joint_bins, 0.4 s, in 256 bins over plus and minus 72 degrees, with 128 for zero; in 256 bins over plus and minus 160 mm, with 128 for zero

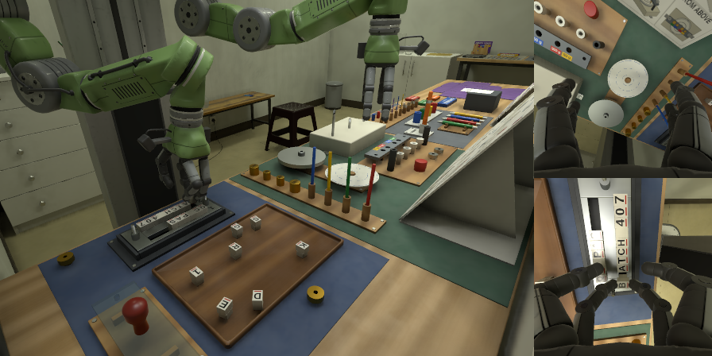R joints -36 -34 55 83 118 146 -30, 306 -52 863, -9 -13 -99, -99 -9 10, 46, tips 18 -31 131, 18 31 130, -18 15 149, -18 -16 149. L joints 23 -15 80 48 118 150 -140, 466 364 995, 0 0 -100, 57 -82 0, 126, tips 18 74 147, 18 -74 147, -18 -74 147, -18 74 147. Torso joints 773. Base. Camera 842 -270 1172, -69 57 -45, 65 76 -3

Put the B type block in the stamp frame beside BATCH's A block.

129 128 127 129 129 127 128 93 128 128 128 128 128 128 128 128 128 128 128 128 128 128 128 128 128 128 128 255 128 128 128 128 128 128 128 128 128 128 128 128 128 128 128 128
